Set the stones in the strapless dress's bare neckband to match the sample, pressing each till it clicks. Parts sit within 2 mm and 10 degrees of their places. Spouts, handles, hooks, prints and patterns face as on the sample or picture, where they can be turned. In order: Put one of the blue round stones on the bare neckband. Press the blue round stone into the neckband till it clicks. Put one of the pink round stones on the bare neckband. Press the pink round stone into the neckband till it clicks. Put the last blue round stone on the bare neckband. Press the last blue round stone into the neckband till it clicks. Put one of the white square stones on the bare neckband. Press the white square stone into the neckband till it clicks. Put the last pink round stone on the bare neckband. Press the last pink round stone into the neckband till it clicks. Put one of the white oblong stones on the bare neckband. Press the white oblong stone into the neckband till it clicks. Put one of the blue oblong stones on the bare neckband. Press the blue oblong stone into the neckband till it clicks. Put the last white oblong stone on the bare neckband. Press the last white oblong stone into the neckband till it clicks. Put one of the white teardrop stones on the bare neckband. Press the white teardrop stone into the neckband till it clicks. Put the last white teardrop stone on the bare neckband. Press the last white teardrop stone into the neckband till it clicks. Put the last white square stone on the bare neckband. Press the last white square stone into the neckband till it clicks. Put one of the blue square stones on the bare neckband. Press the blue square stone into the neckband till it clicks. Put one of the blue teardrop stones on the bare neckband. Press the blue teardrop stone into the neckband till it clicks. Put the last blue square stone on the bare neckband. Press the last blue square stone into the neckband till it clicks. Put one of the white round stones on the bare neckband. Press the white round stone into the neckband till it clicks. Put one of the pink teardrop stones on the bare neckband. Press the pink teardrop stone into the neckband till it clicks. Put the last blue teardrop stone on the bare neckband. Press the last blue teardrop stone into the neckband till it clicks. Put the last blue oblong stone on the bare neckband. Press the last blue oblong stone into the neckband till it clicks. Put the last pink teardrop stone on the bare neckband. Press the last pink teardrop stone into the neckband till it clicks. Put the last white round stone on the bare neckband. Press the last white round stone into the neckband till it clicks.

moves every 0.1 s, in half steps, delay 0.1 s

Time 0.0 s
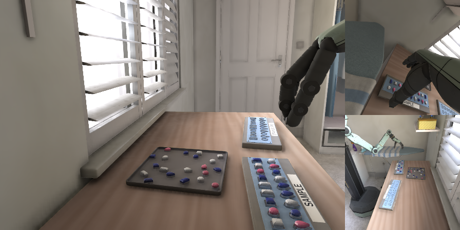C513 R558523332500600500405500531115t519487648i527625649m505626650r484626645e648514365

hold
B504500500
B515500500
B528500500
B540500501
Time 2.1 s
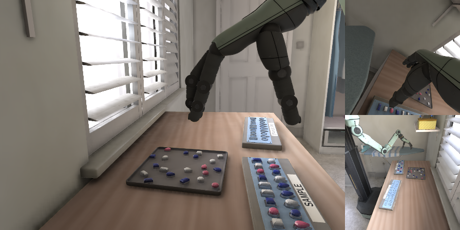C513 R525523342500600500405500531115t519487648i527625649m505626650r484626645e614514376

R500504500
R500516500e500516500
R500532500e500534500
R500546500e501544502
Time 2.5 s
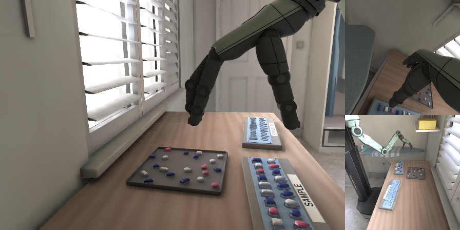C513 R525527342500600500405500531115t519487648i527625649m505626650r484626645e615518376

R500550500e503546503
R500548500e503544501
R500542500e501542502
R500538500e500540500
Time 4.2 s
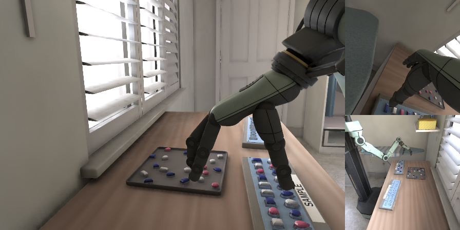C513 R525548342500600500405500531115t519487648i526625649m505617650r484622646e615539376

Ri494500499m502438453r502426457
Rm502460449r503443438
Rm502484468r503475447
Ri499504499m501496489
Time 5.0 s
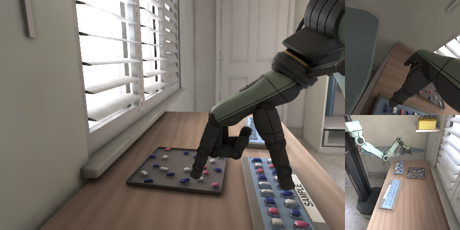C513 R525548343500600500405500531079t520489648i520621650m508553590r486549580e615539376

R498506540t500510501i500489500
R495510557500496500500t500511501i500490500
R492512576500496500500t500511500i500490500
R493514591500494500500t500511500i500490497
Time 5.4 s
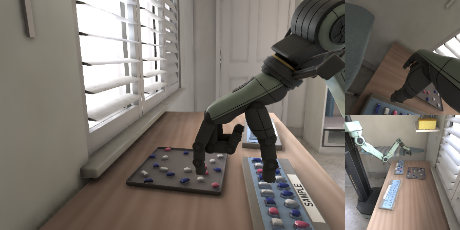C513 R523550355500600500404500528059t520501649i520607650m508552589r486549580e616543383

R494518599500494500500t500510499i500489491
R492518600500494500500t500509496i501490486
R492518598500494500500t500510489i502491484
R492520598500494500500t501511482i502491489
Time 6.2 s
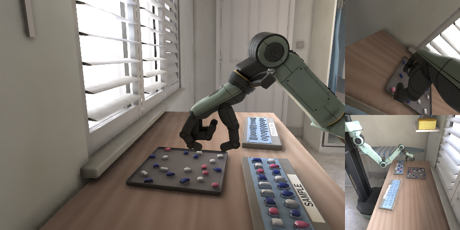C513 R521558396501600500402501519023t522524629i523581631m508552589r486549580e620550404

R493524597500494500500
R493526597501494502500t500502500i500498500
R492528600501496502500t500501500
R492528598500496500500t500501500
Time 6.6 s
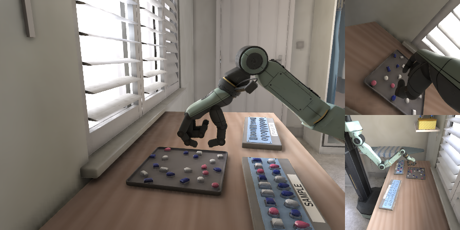C513 R519564418500600500401500514014t522532629i523578631m508552589r486549580e622552414

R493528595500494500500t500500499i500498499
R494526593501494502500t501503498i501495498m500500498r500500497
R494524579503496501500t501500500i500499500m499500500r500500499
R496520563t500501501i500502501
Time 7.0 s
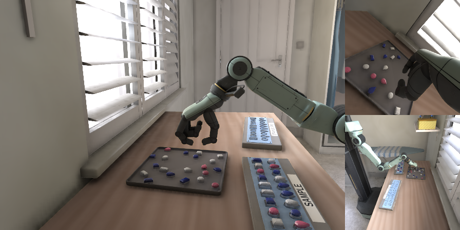C513 R517571441500600500400500510010t522534628i524575629m508552588r486549578e622552425

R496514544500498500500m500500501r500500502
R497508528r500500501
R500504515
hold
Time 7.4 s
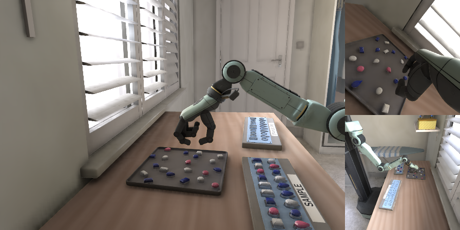C513 R516573448501600500400501509012t522534629i524578631m508552589r486549580e622551428

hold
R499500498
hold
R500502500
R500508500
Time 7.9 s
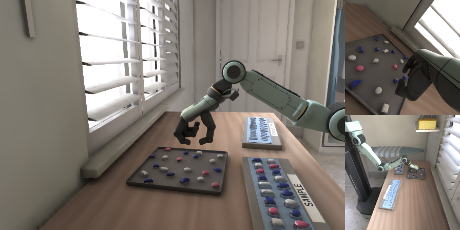C513 R516573448500600500400500509012t522534629i524578631m508552589r486549580e622551428

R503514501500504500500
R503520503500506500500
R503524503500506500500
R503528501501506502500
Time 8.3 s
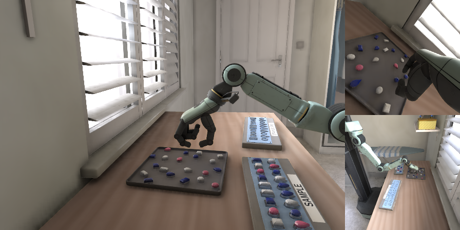C513 R517576448500600500401500512012t522534629i524578631m508552589r486549580e624552427

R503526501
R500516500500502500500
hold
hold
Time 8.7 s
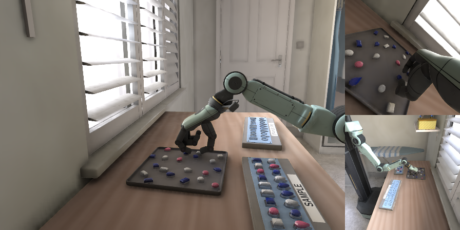C513 R517581448500600500401500514012t522534629i524578631m508552589r486549580e625553427

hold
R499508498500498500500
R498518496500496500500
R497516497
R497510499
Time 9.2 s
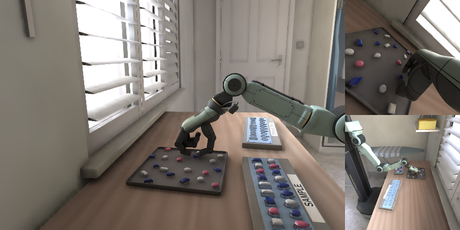C513 R517583448500600500401500513012t522534629i524578631m508552589r486549580e625553426

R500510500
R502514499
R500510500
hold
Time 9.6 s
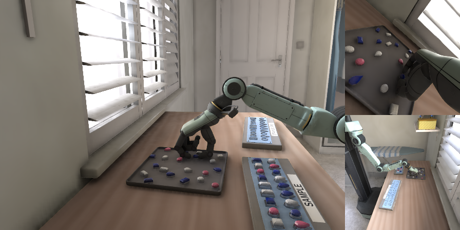C513 R516585448500600500401500513012t522534629i524578630m508552589r486549580e626554426

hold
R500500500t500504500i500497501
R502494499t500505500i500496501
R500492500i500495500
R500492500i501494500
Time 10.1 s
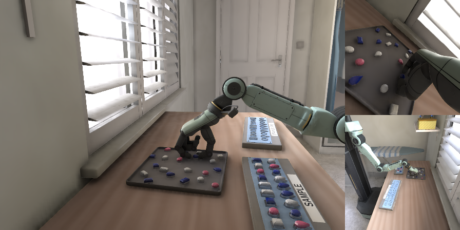C513 R516584448500600500401500513007t522538629i524575631m508552589r486549580e626553426

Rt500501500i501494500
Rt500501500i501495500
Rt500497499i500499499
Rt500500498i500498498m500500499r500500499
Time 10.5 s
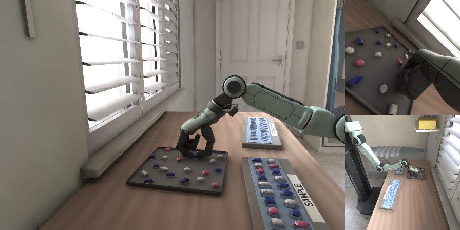C513 R516584448500600500401500513003t522539629i524570631m508552589r486549580e626553426

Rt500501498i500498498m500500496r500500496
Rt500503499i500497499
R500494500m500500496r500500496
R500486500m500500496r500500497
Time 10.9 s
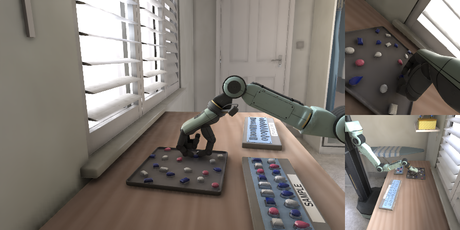C513 R516584448500600500401500513003t522538628i524569630m508553586r486549577e626553426

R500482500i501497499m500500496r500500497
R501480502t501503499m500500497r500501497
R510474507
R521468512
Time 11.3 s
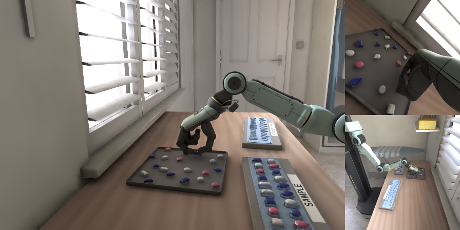C513 R517580448500600500401500513003t522538628i525569631m508553582r486549573e625553427

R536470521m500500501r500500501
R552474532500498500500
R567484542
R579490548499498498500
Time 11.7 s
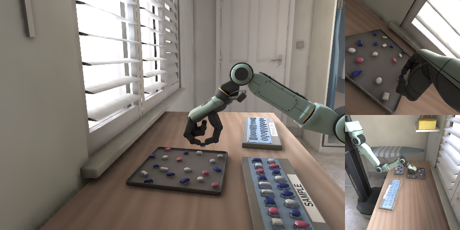C513 R526573454499600500401499512003t523538628i525569631m508553582r486550573e631555429

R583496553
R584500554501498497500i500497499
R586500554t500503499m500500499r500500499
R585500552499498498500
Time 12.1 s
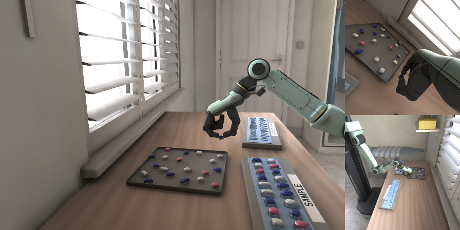C513 R544572465500600500401499510003t523538628i525569631m508553582r486550573e641559431

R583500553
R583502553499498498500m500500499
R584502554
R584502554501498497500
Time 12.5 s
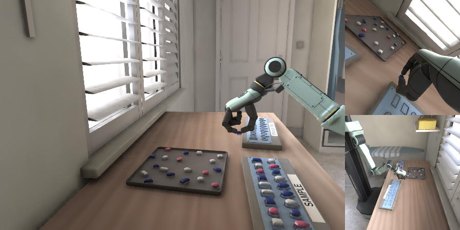C513 R563572476499600500400499509003t522538628i525569631m508553581r486550572e650561432

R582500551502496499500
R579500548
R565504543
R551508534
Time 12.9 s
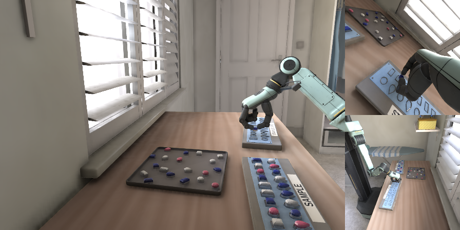C513 R578572486499600501400499507003t522538628i525569631m508553580r486550572e656562433

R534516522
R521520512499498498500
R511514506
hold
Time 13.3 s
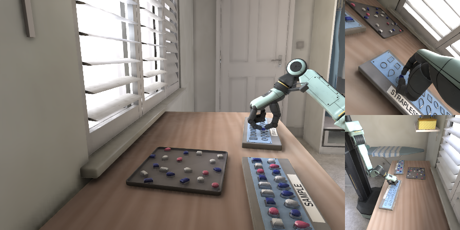C513 R587576492499600500400499506003t522538628i525569631m508553580r486550572e659563433

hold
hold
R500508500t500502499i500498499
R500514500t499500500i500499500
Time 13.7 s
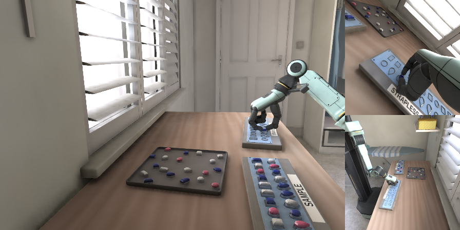C513 R587577492500600500400500506003t522538628i524569631m508553580r486550572e659563433

R499510498t500499500i500501500
R499500498
R502490499t501498500i500502500
R503482501t500499500i499505500m500500503r500499503
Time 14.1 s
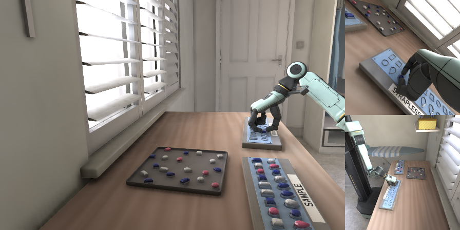C513 R587577492500600500400500506005t522537628i524569631m508553580r486550572e659563432

Rt500501500m500500506r500499505
R500496500t500502500m500500507r500499506
Rt500502500m500500503
Rm500500503r500500503
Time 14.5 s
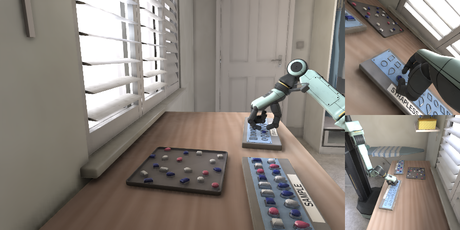C513 R588575492500600500400500506006t522537628i524574631m508552587r486548577e659563433

R498500501t500501500
R485500500m500500502
R474506501
R482520499
R497534499
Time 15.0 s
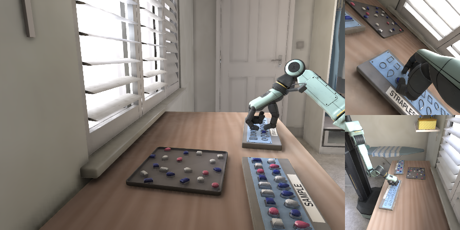C513 R585576492500600500400500507005t522539628i524574631m508552589r486548580e658562434

R506544499
R508550499
R504548498499502498500t500495507
Rt500492510
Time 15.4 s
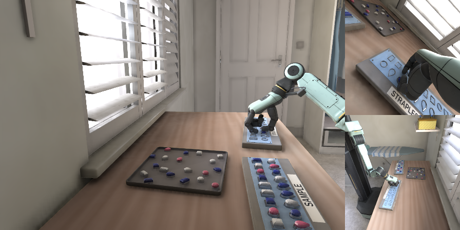C513 R585579492499600501400499507000t522545620i524574631m508552589r486548580e659563432

Rt500491512
Rt501489513
R499538498t501486515i500502500
R499514498t501484516
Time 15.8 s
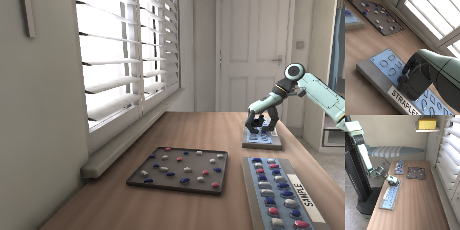C513 R585579492500600501400500507000t522544620i524574631m508552589r486548580e659563433

R498488496t501482516
R495478489t501480514m500500501
R492478477t501483508
R480482461
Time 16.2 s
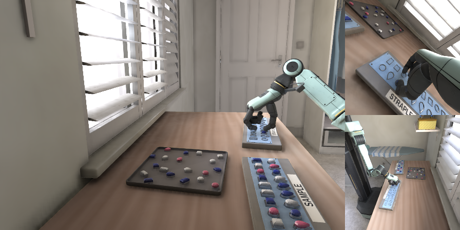C513 R584574490501600500400501507015t522530636i524576630m508552589r486548580e657562434

R466488445t500504496
R454496431500498500500t499511492
R446500419t499512492
R444498415
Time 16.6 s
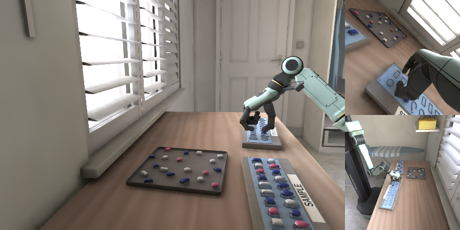C513 R576573477501600501400501507013t522532632i524576631m508552590r486548580e656563430

R445500413
R444502414499498503500
R444500414
R444500415
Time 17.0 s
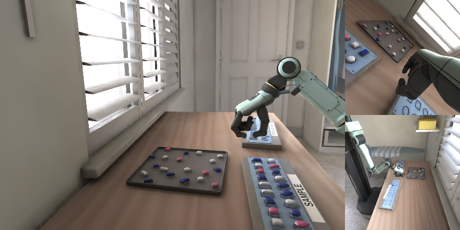C513 R563573458501600501400501506008t522537629i524576631m508552590r486548580e654563425

R444500415
R444500414
R444500415498498501500
R444500415
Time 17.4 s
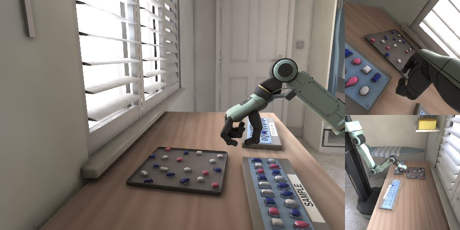C513 R551572439501600501400501506008t522537629i524576631m508552590r486548580e650563421

R444502415
R444502414
R444506415
R445510417
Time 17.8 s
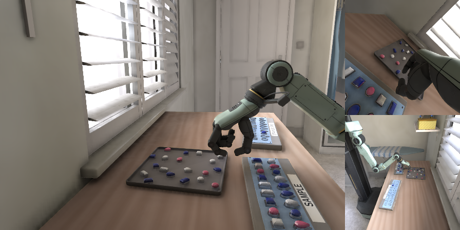C513 R538573420501600500400501505008t522537629i524576631m508552590r486548580e642561417

R449514422501498502500
R457518434
R468524449
R478528466
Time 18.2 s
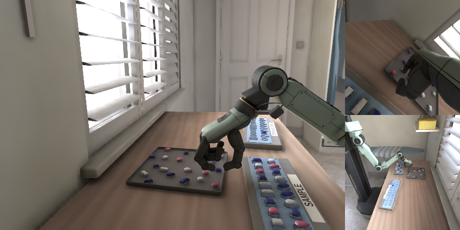C513 R527577403501600501400501504008t522537629i524576631m508552590r486548580e634558411

R486530480
R494520492498500501500
hold
R500500500
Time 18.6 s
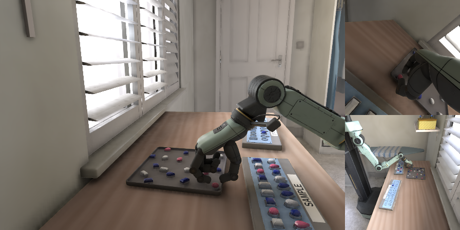C513 R525582400500600500400500504008t522537629i524576631m508552590r486548580e634558410

hold
hold
R497502499500508500500
R497504497500518500500
R498506495
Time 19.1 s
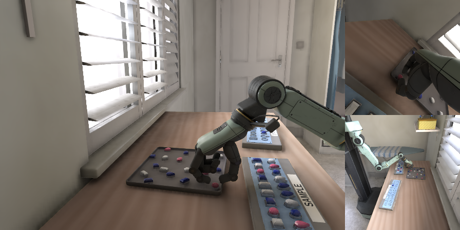C513 R525582399500600500400500509008t522537629i524576631m508552590r486548580e634558409

R499506498500504500500
R495504502
R490500502
R483498501
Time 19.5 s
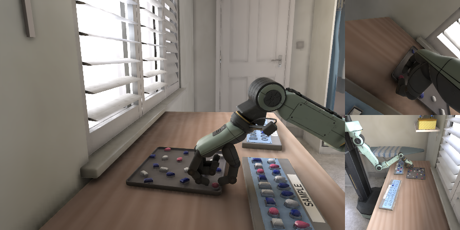C513 R523583399500600500401500512008t522537629i524576631m508552590r486548580e633558409

R477500504
R476500504
R477500504
R481500502
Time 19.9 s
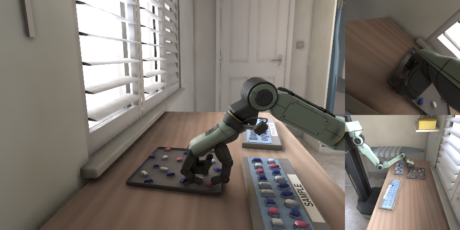C513 R519583400501600500401501512008t522537629i524576631m508552590r486548580e630556409

R487500501
hold
R500496500t500501499
R507494501
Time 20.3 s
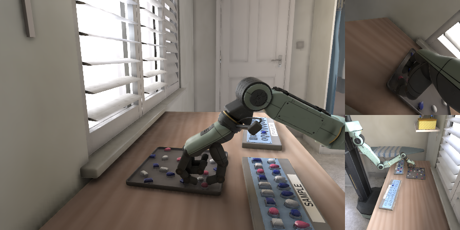C513 R517583400501600500401501512008t522537629i524576631m508552590r486548580e627555409

R512494503t500501500
R508496503t500500501
R503498501t500499501
hold
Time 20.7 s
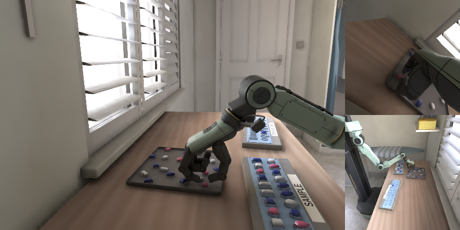C513 R518581400500600500401500512007t522537629i524576631m508552590r486548580e628556409

hold
R499506498500512500500
R498512495500524500500
R498512495500518500500
R499506498
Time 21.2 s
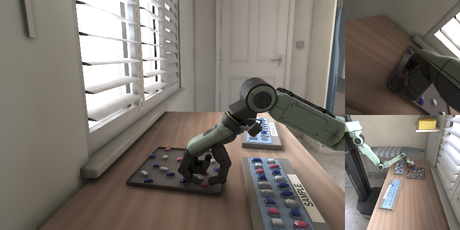C513 R518583400500600500403500524008t522537629i524576631m508552590r486548580e628556407

R500504500
hold
hold
hold
Rt500503500i500497500
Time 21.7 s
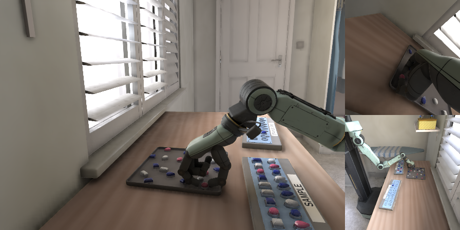C513 R518584400500600500403500524008t522537629i524576631m508552590r486548580e629556407

Rt500504500i500495500
Rt500504500
Rt500503500i500495500
Rt500498500i500499500
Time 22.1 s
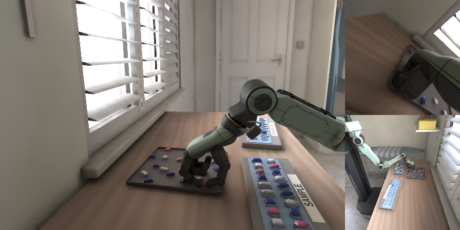C513 R518584400500600500403500524003t522540629i524572631m508552590r486548580e629556407

Rt501501498i501497498m500500497r500500498
R500496500m500499496r500500496
R500490500t501503499i501497499
R500484500t500503499m500500496r500500496
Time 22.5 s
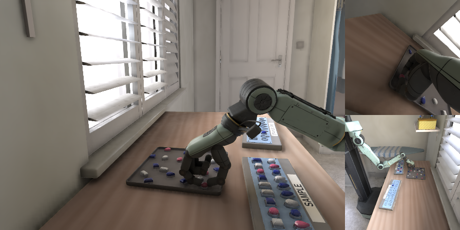C513 R518583400500600500403500524002t523539628i525570630m508552586r486549576e628555407

R500482500m500500496r500500497
R502476505i500497499r500501497
R509468516t500503499m500500497r500501498
R520468530500498500500
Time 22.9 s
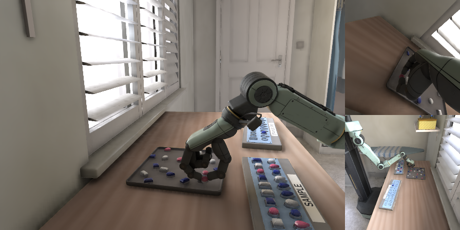C513 R519578401500600500403500524002t522540628i524570631m508552582r486549573e627555408

R529472546
R540480563500496500500m500501499r500501499
R551488578
R555494587500496500500
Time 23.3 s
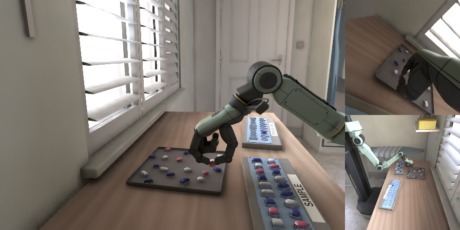C513 R526573412500600500402500521002t522540628i524570631m508552580r486550572e631557411

R555498589501494497500
R555500589501496497500
R555500589500496500500
R555500589500496500500
